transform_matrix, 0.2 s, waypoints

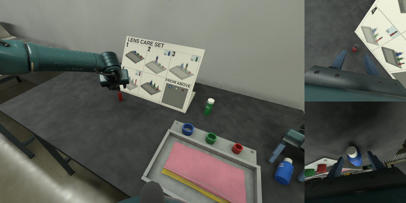R 323 -447 24, -45 49 -75, -74 -68 0, 71. L 655 161 121, 56 12 -82, 21 -98 0, 54. Base. Head 0 41. Camera 114 0 500, 75 0 -66, 0 -100 0
right matrix: 0.507 -0.736 -0.449 0.323 -0.549 -0.677 0.490 -0.447 -0.665 -0.001 -0.747 0.024; gripper: 0.071
left matrix: 0.801 0.210 0.560 0.655 0.174 -0.978 0.118 0.161 0.572 0.003 -0.820 0.121; gripper: 0.054
base: 0.000 0.000 0.000
head: -0.001 0.716

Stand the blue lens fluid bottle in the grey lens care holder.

right matrix: 0.507 -0.736 -0.448 0.323 -0.550 -0.677 0.489 -0.449 -0.663 -0.002 -0.748 0.023
